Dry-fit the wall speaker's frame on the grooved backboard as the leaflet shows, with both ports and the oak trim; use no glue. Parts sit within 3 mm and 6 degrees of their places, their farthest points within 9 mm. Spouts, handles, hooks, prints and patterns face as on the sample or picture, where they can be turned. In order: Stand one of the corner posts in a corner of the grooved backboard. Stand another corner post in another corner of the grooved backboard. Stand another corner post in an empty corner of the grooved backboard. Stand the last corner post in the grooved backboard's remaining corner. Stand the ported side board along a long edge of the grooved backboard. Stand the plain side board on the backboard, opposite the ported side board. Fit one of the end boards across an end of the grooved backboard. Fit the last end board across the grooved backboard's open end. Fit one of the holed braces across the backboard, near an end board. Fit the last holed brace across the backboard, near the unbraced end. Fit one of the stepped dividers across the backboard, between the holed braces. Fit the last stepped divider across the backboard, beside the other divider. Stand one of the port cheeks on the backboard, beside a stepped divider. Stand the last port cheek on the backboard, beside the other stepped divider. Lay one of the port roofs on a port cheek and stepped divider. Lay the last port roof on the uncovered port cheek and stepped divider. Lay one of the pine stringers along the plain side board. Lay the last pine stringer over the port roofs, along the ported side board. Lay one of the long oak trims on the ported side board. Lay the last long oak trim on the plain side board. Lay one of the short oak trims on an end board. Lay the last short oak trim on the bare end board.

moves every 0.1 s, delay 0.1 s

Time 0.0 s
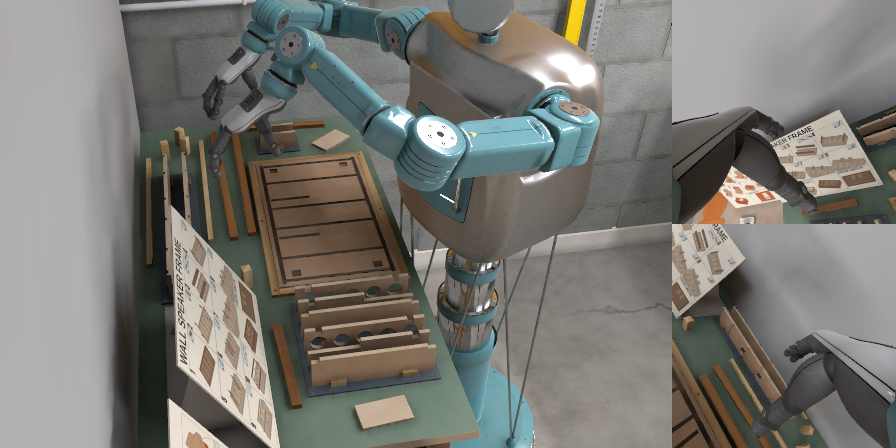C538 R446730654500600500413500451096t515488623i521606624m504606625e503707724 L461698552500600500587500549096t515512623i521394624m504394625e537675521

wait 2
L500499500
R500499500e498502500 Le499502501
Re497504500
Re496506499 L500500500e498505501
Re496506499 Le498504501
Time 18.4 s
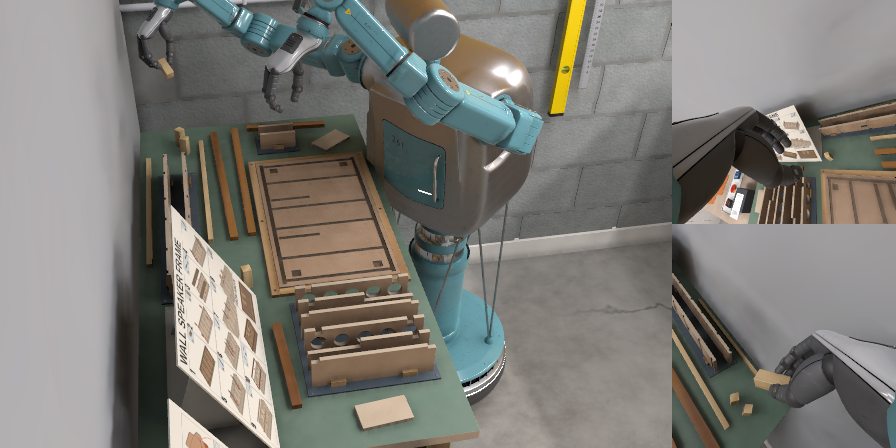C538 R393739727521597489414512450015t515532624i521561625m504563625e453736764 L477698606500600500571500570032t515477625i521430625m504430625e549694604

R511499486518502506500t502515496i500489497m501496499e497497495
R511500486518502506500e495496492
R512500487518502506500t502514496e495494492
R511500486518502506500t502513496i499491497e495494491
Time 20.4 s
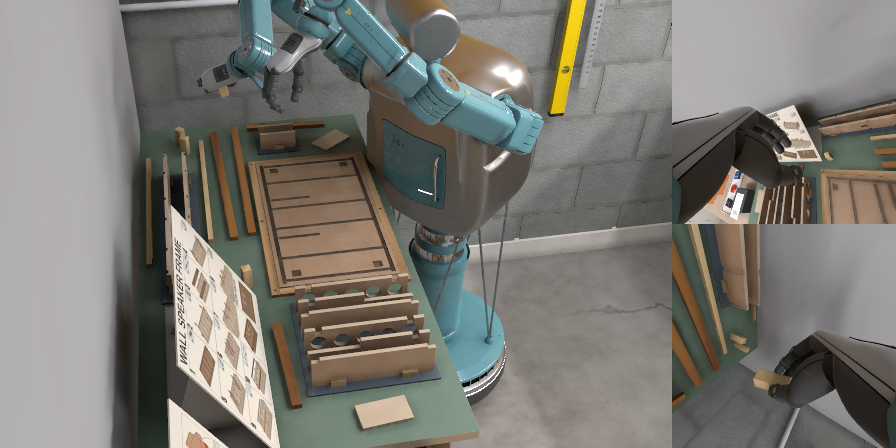C538 R437740698494554584403518482016t515531624i522561625m505563625e461685729 L477698606500600500571500570032t515477625i521430625m504430625e549694604

R549518478504501499500e511490454
R544528480503501499500t501511497
R535540483503501499500t501510497i499493497m500498499
R526549487t501509498i500493498
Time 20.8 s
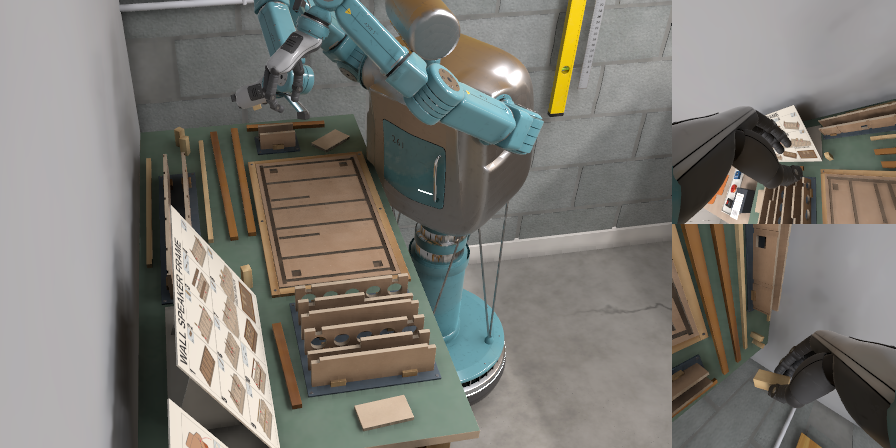C538 R454746691495549587403519484016t515531624i521561626m505563625e464682714 L477698606500600500571500570032t515477625i521430625m504430625e549694604

R516554492501501499500
R508556497t501510497
R503556499
R501551499t501509497e494530474
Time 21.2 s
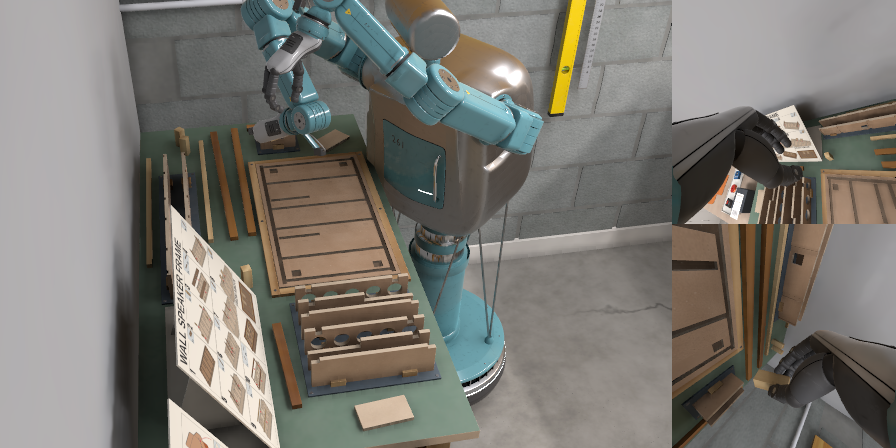C538 R462767687496546589403520485016t515531624i521561626m505563625e462692697 L477698606500600499571500570032t515477625i521430625m504430625e549694604

R500539500t501509498
R500526500i499492497
R500513500
Rt501507498i499494498m500498500
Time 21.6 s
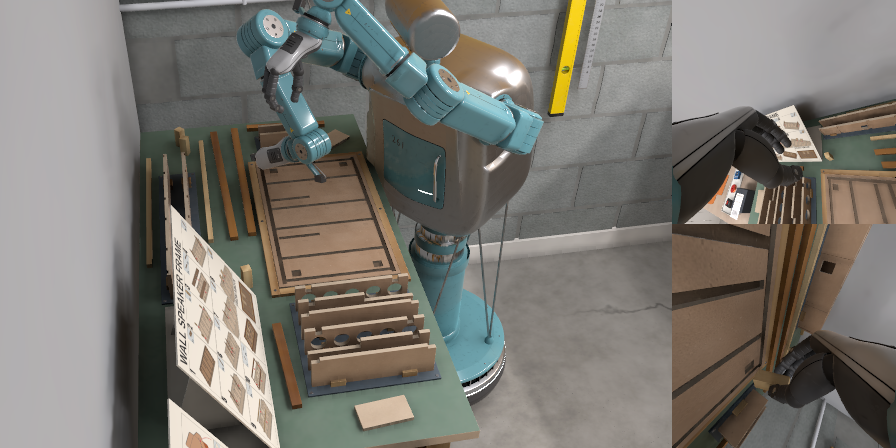C538 R462784687496546589403520486016t515531624i521561626m505563625e460702688 L477698606500600500571500570032t515477625i521430625m504430625e549694604

Ri500495499m500499500
hold
hold
R500502499500498502500
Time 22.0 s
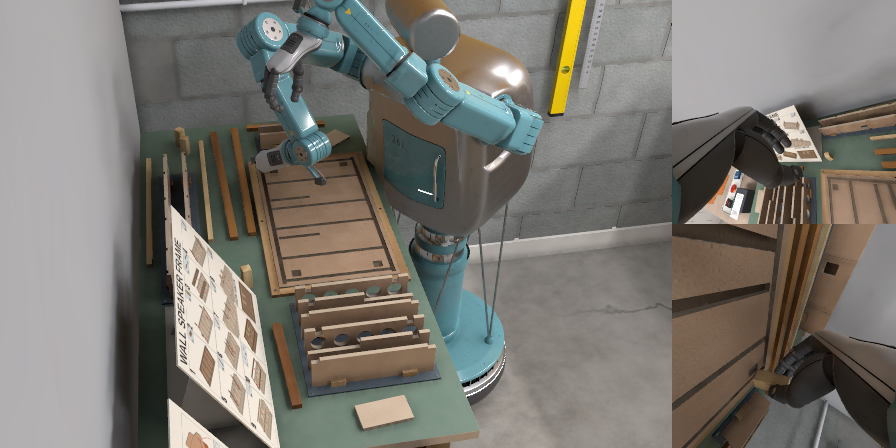C538 R462785687496547588403520485016t515531624i521561626m505563626e459703688 L477698606500600500571500570032t515477625i521430625m504430625e549694604

R500505498499498503500
R500507498500498502500t501506499
R499507499
R497504497
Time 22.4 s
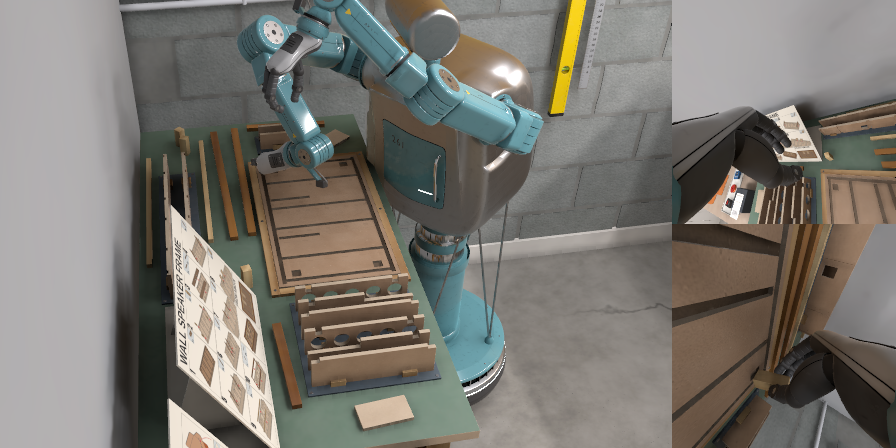C538 R462787687493547588403517483017t515531624i521561626m505563626e460705685 L477698606500600500571500570032t515477625i521430625m504430625e549694604

R496501495i499496498
R498499497497500502500t502505499
R501499500494500505500m500499500
R502499503492500506500t502506499i500496499
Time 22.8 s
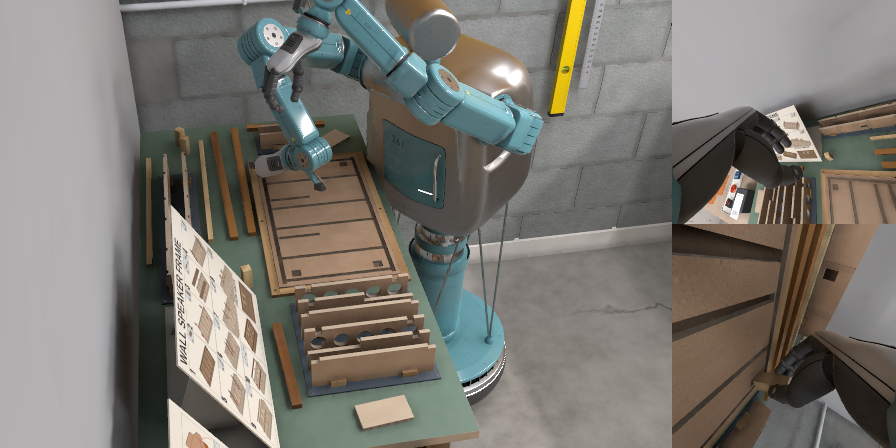C538 R461788685492549587403515483017t515530625i521561625m505563626e460705686 L476698606500600500571500570032t515477625i521430625m504430625e549694604

R502499503492500506500t501508498i500495499m500499499
R502499503492500505500
R502500503492500505500t501507498
R502500504492500505500
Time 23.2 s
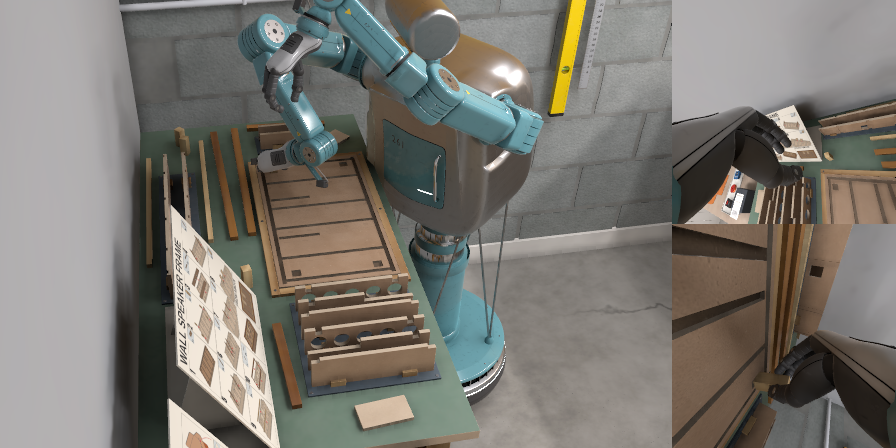C538 R462788686487558581402505481017t515531625i521561625m505563625e460703687 L477698606500600500571500570032t515477625i521430625m504430625e549694604

R503500504492500506500
R503500505490500507500
R504500505490500507500t502508498i500494498m500498500
R502501503497501502500t502509498
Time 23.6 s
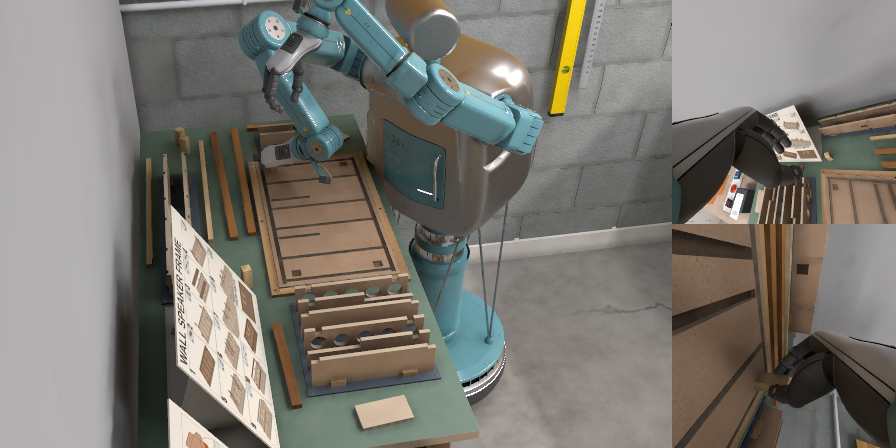C538 R463788688482566573402493481016t515531624i521561625m505563625e461701687 L477698606500600500571500570032t515477625i521430625m504430625e549694604

R500502500505500497500t502510497i500493497m500497499
R499502500506500496500t502511497i499492498
Rt502512497i499491498m500497499
Rt502513496i499490497m500496499
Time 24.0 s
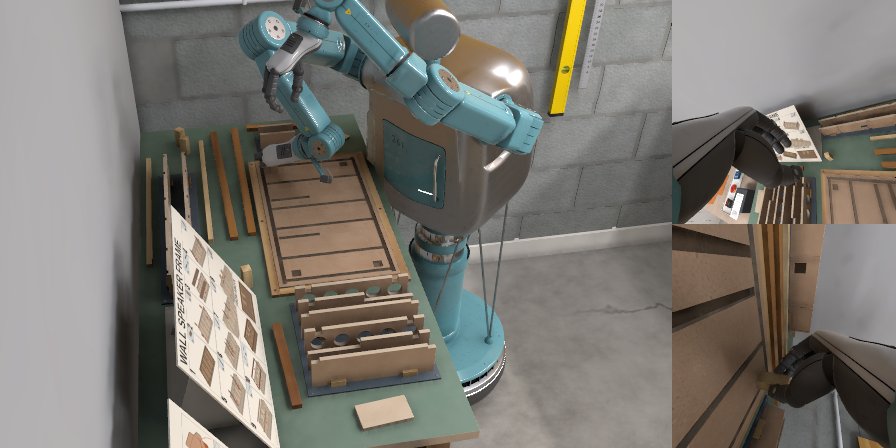C538 R463788688483564575402496481016t515531624i521561625m505563625e461702687 L476698606500600500571500570032t515477625i521430625m504430625e549694604

hold
Rt502511497i500492497m500497499
Rt502510497
Ri500493498m500498499
Ri500492498
Rt501511497m500497499
R500501500t501512497i500491497
R500503501
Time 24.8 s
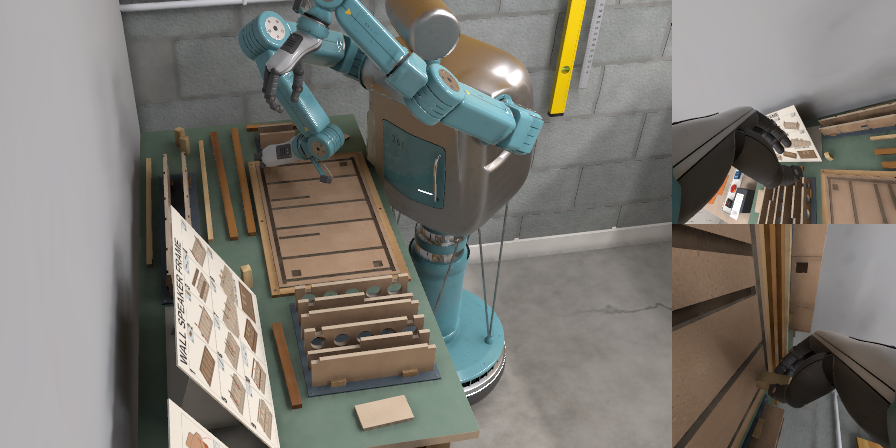C538 R463788688483564575402496481016t515532624i521562625m504563625e461702687 L477698606500600500571500570032t515477625i521430625m504430625e549694604

R500504501t501511497
hold
R500503501
hold
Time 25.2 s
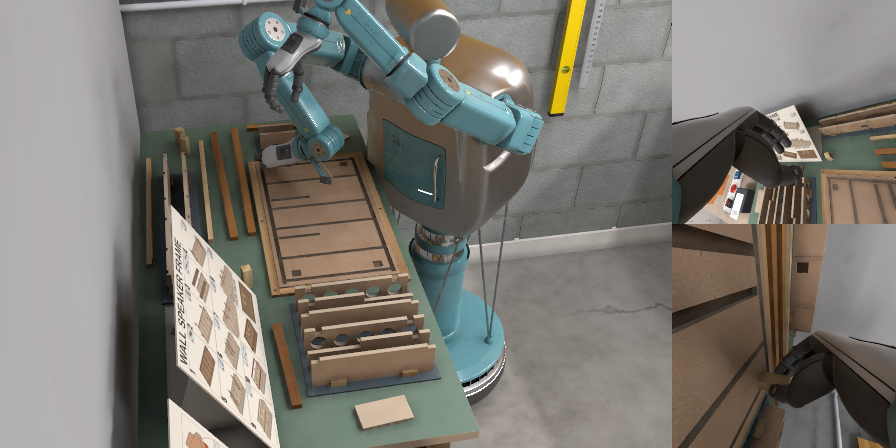C538 R463789688483564575402496481015t514532624i521561625m504563625e461702687 L477698606500600500571500570032t515477625i521430625m504430625e549694604

hold
hold
Rt503510498
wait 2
R500501501t503510497i499493498
R500500500t502507498i499495498m500498499
Rt501502500i500498500m500499500
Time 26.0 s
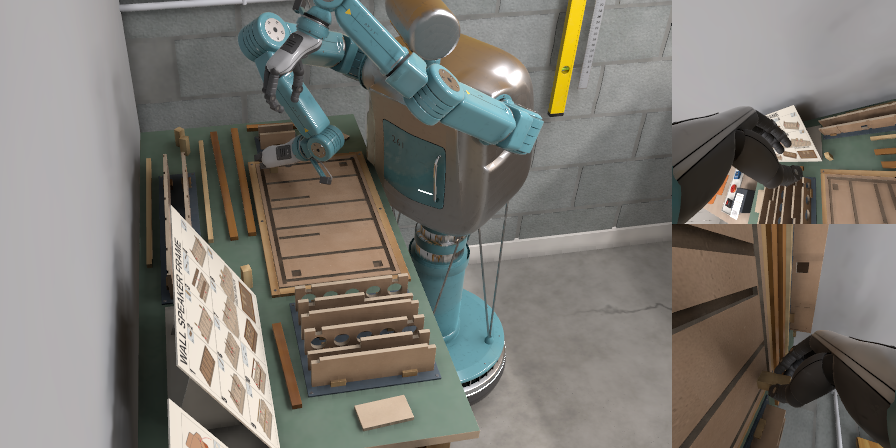C538 R463789688483564575402496481017t515531625i521562625m504563625e461702687 L476698606500600500571500570032t515477625i521430625m504430625e549694604

Rt500499500i501500500m500501500
Rt500499500i501501500
Rt500498500i500502500m500502500
Rt500498500i500502500m500503500
Rt500495500i500505500m500505500
hold
Rm500502500
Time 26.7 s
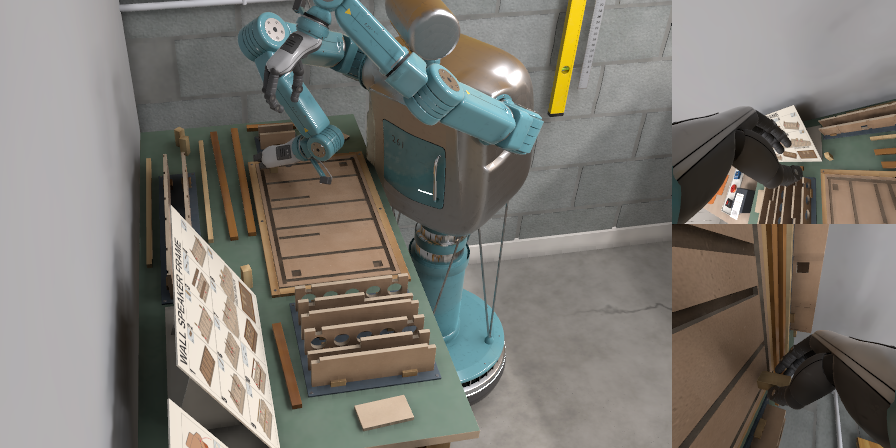C538 R463789688483564575402496481026t515526625i522566625m504568626e461702687 L477698606500600500571500570032t515477625i521430625m504430625e549694604

hold
R500498500i499501500
R500491500
R500484500e505484507
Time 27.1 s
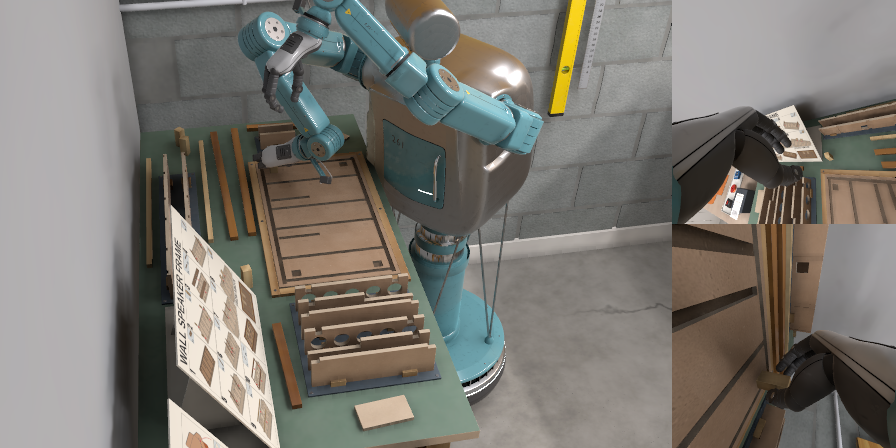C538 R463788688483564575402496481029t514524625i521569626m504569626e461701687 L476698606500600500571500570032t515477625i521430625m504430625e549694604

R500480500e506482509
R500481500e504485510
R500488500
hold
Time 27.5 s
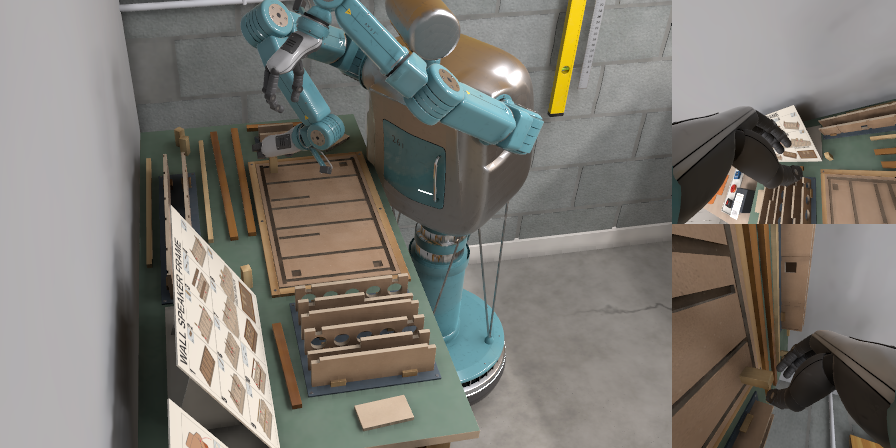C538 R463781688483564575402496481030t514524625i521569626m504569626e462695691 L477698606500600500571500570032t515477625i521430625m504430625e549694604

hold
R500500500
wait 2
R502496504
R503493507
R504498508499500501500
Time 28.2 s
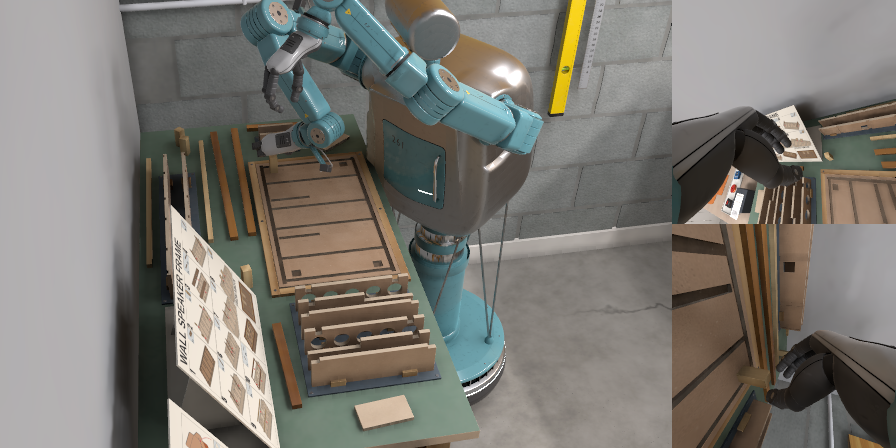C538 R463780689483564575402496481030t514524625i521569626m504569626e462695692 L476698606500600500571500570032t515477625i521430625m504430625e549694604

R503507506
hold
hold
R500501500
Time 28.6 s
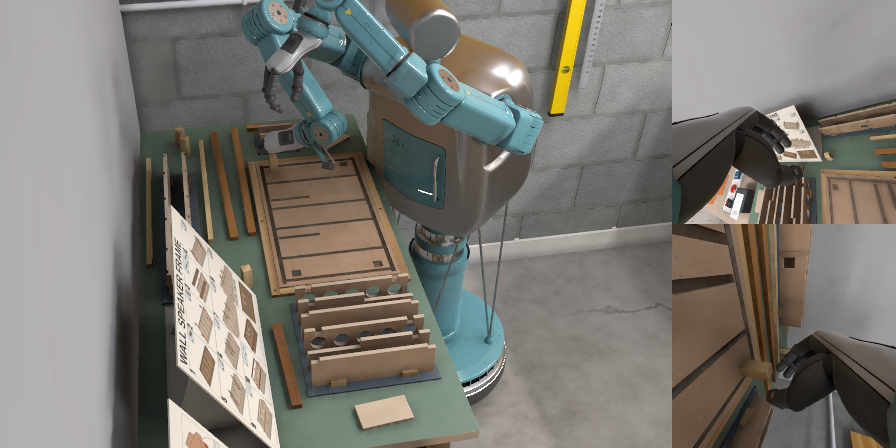C538 R464781691483565574402495481030t514524625i521569626m504569626e462695691 L476698606500600500571500570032t515477625i521430625m504430625e549694604

Rt501507500i500495500m500494500
hold
R500500500t500506500i500494500m500494500
Rt500505500i500494500m500494500
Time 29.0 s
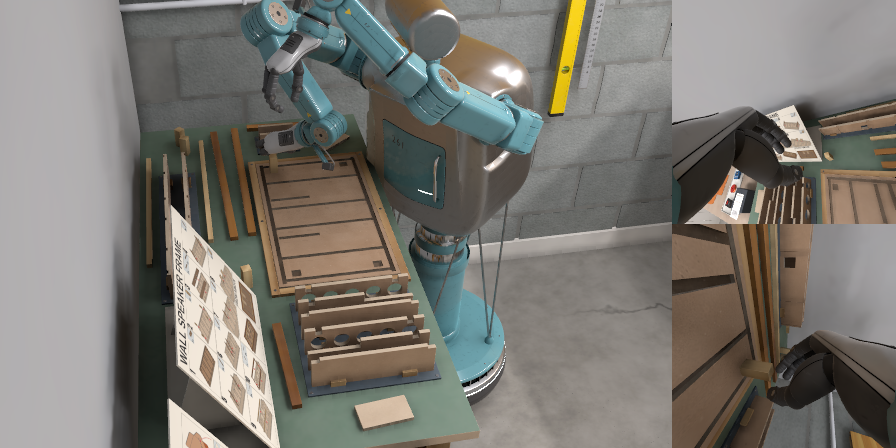C538 R464781691483565574402495481019t515530625i521565626m504564626e462695691 L476698606500600500571500570032t515477625i521430625m504430625e549694604

Rt500505500i500494500m500494500
Rt500505500i500494500m500494500
Rt500506500i500494500m500494500
Rt500506500i500494500m500494500
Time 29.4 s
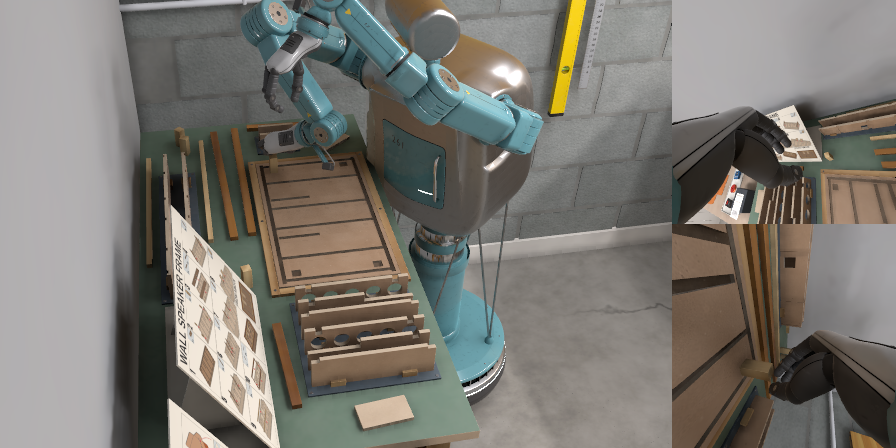C538 R464781691483565574402495481006t515536625i521557626m504557626e462695691 L477698606500600500571500570032t515477625i521430625m504430625e549694604

Rt500506499i500494499m500495499
Rt500505499
R500501500t501515494i499489496m500494497
R500504500t503527488i498482492m500491496
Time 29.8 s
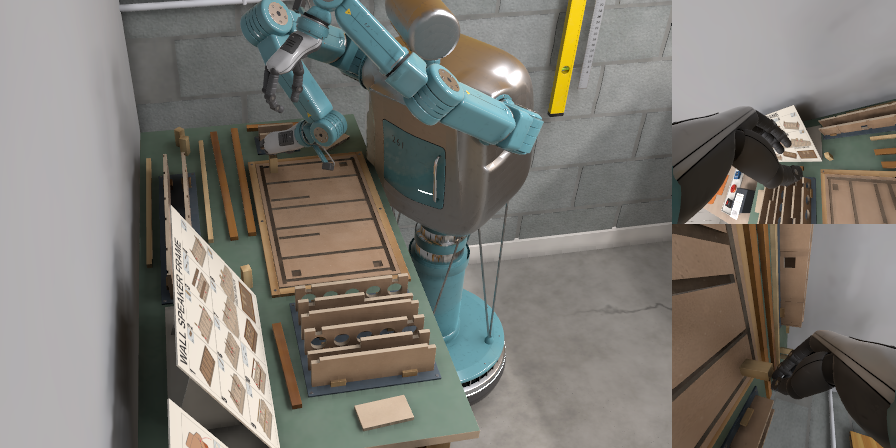C538 R464781691483565574402495481000t515541624i521552625m504551625e462695691 L477698606500600500571500570032t515477625i521430625m504430625e549694604

R500506500t502520491i499486494m500494497
R500507500t502510496i499493497m501498499
R500508500t501502499i499499499m501501500
R500509500t501501499i501500500
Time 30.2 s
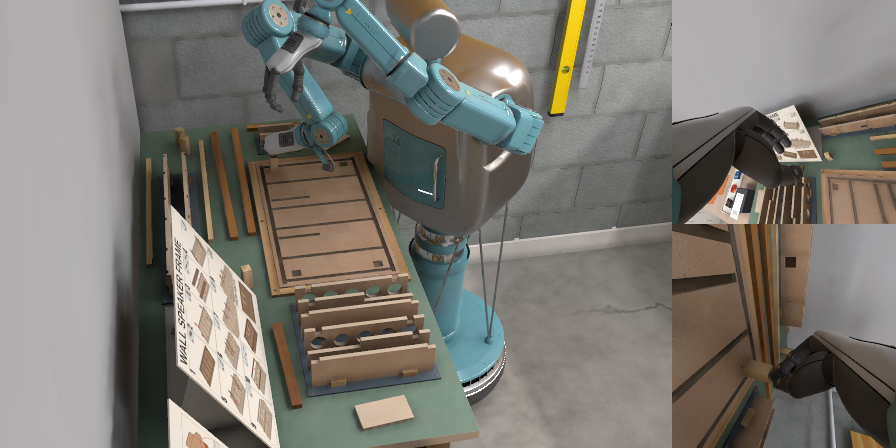C538 R464782691482564574402494481000t514543624i521550625m504549624e462696690 L477698606500600500571500570032t515477625i521430625m504430625e549694604

R500509501i501500500
hold
Rt500503499
Ri501501501
Rt500503499
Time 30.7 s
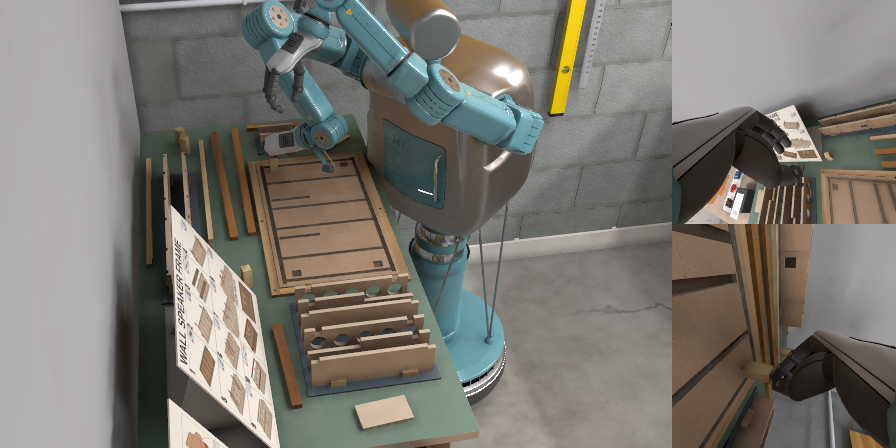C538 R464782691482564575402494481000t514541624i521549625m504549624e462697690 L477698606500600500571500570032t515477625i521430625m504430625e549694604

hold
hold
R500504501t500501499i501503501m500501501
R500500501t500496499i501509501m500506501
R500498501t500491500i502517503m500510501
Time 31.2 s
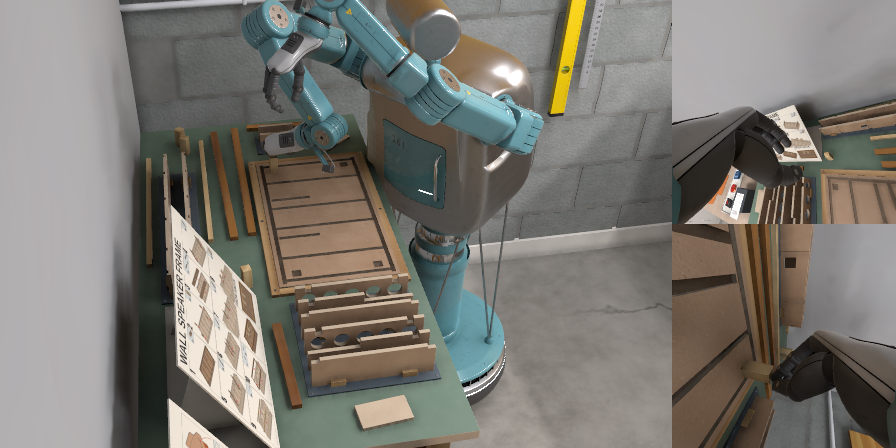C538 R464782691482564574402494481000t514540624i521550625m504550625e462696691 L477698606500600500571500570032t515477625i521430625m504430625e549694604

R500497501t500490500i502514501m500511500
R500496500i501509500
R500495500t501497500i499502499
R500496500t501500501i499500500
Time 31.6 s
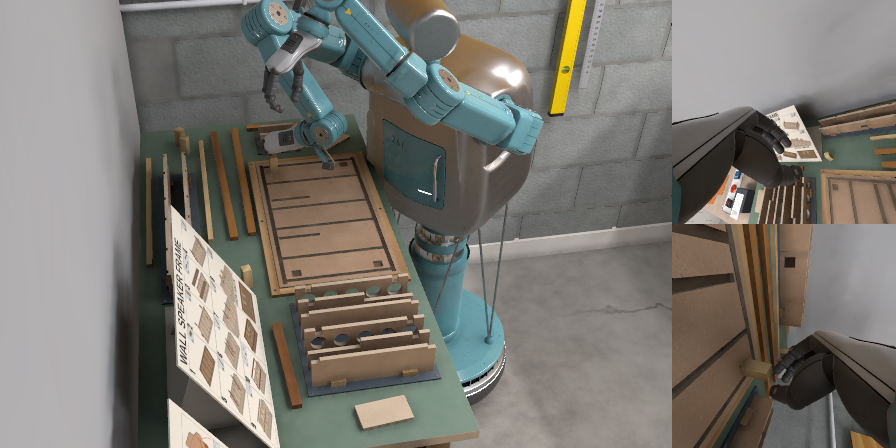C538 R464781691483565574402495481018t513530623i523564626m504561625e462695692 L477698606500600500571500570032t515477625i521430625m504430625e549694604

R500498500i499499500
hold
Ri499499499
Rt501501500
Ri500499500
Ri500499500
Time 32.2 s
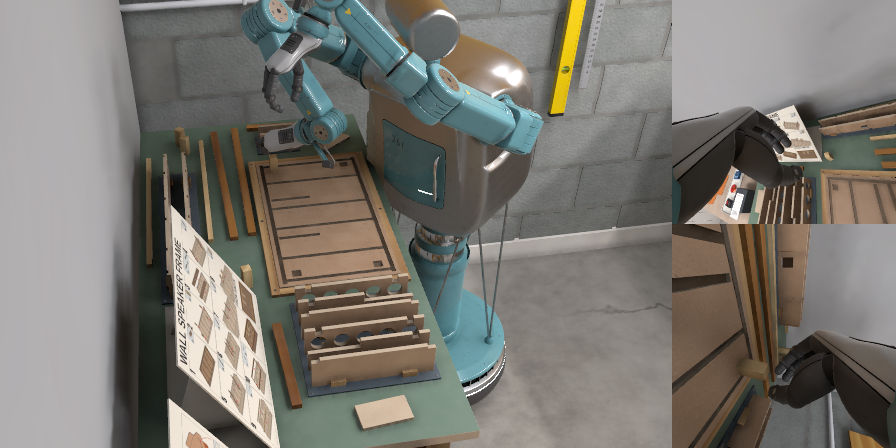C538 R464780691483565574402495481016t515531624i521563625m504562625e462694692 L477698606500600500571500570032t515477625i521430625m504430625e549694604

R500500496500498499500t500494500i500506500m500507500 L504503498500501500500t500495500i500505500m500505500
R500500489500495499500t500492500i500508500m500508500 L510507495500503500500e511503482
R499499479499490498500 L519513490500506500500t500499500i500501500m500501500e523505468
R499499470499486497500 L529520485500509500500t500491498i500505499m500503499e536504458
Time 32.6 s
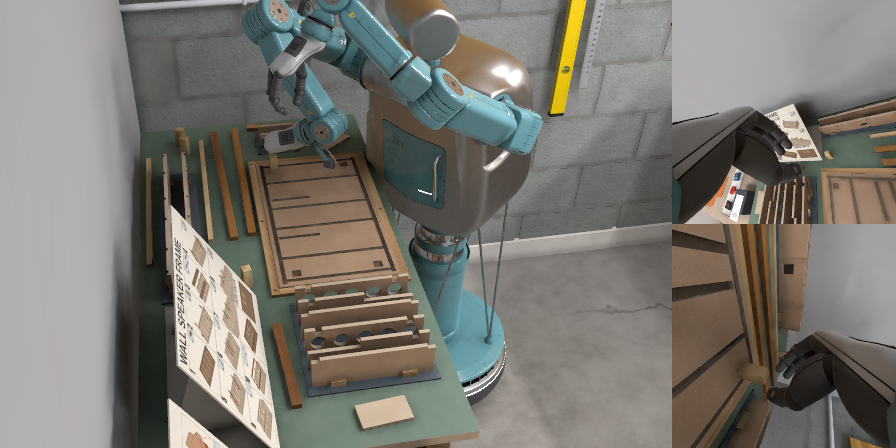C538 R464780687478565573403497474030t515524624i521569625m504569625e463694691 L480701604500600499574501567024t516473625i521434625m504434625e553695597

R499499463498482496500 L537526482500511500500t500498500i500502500m500502500e547507453
R498499460498481495500 L541528481501512500500t500494498i500505499m500503499e550511456
R498498459498480495500 L541529481501513499500t500502500i500499500m500501500e547519461
R498498460498480496500 L541529481501513499500
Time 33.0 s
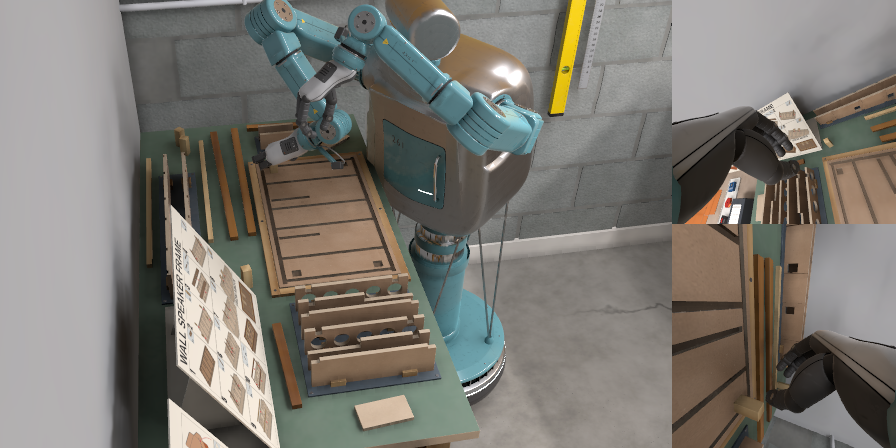C538 R463779673467568565412501453032t515523624i521570625m504570625e465693689 L494711597499600499583501556016t516468623i521438625m504436625e568698582

R498499460498480496500 L541529481501513499500m500499501
R497499460498480495500 L541529481500512500500t500502501
R497499460498480495500 L541529480500512500500
R497498461498481496500e499499502 L541528480500512499500
